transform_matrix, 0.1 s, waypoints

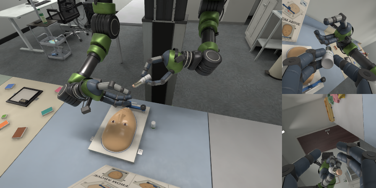R 460 -28 1095, -10 99 -12, -18 -13 -97, 30, tips 0 -24 145, 12 23 147, -12 23 147. L 362 17 1104, 63 -72 -29, -43 -64 64, 10, tips 0 14 145, 12 -14 146, -12 -12 146. Base. Camera 736 121 1425, -65 -23 -72, -28 96 -5
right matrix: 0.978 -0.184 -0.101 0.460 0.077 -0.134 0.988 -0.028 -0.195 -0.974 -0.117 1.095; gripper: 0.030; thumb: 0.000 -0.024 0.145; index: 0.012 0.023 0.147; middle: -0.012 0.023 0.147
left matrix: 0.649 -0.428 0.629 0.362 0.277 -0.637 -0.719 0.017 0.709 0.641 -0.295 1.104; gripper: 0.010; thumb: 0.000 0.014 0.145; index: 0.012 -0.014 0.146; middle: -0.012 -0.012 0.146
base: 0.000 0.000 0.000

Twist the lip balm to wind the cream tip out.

right matrix: 0.977 -0.214 -0.001 0.477 -0.041 -0.194 0.980 -0.051 -0.210 -0.957 -0.198 1.097; index: 0.012 0.022 0.147; middle: -0.012 0.022 0.147
left matrix: 0.825 -0.337 0.454 0.342 -0.005 -0.807 -0.590 -0.024 0.565 0.484 -0.668 1.076; gripper: 0.000; thumb: 0.000 -0.009 0.134; index: 0.012 0.007 0.136; middle: -0.012 0.005 0.138
base: 0.000 0.000 0.001
